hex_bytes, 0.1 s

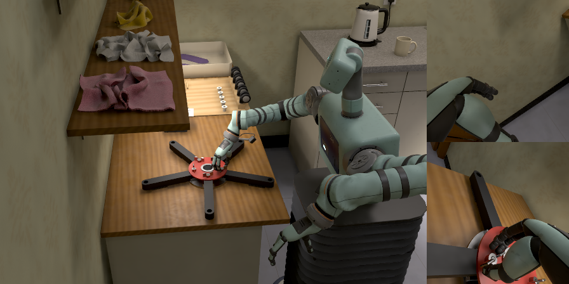R 35 1062 1487, 0 100 0, -79 0 -62, 23, tips 11 21 105, 20 56 106, 6 58 106. L 185 812 780, 0 100 0, 96 0 28, 81, tips 13 10 103, 18 -89 104, 3 -90 105. Base. Camera 1123, 0 54 84, 100 0 0

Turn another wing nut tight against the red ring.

80B8077FA8147FA9AAE3E800800800800800800800800800800800800800800800000800800800800800800800800800800800800
